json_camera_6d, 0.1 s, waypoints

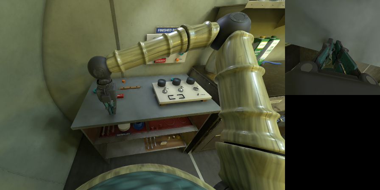R -160 75 509, -1 77 64, 99 -9 12, 9. Base. Head -8 40. Camera 437, 0 -76 -64
{"arm": {"position": [-0.160, 0.075, 0.509], "rotation": [-0.145, -0.636, 0.758, 0.989, -0.088, 0.116], "gripper": 0.009}, "base": [0.000, 0.000, 0.000], "head": [-0.138, 0.700]}

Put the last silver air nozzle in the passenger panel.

{"arm": {"position": [-0.112, 0.055, 0.515], "rotation": [-0.142, -0.637, 0.758, 0.990, -0.086, 0.113], "gripper": 0.000}, "base": [0.000, 0.000, 0.001], "head": [-0.143, 0.696]}
